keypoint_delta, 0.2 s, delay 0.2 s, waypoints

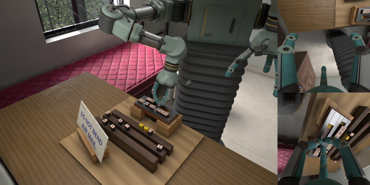R 103 538 690, -19 96 -19, -68 -27 -69, 10, tips 0 -12 147, 12 5 147, -13 6 148. L 368 315 526, 0 100 0, -95 0 30, 142, tips 0 82 147, 71 -41 147, -71 -41 147. Base. Camera 659, 0 58 82, 100 0 0

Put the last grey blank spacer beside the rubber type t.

R499505500493496493507502508t500500500i492499497m507499497 L499500501500500499500500499 B500500500
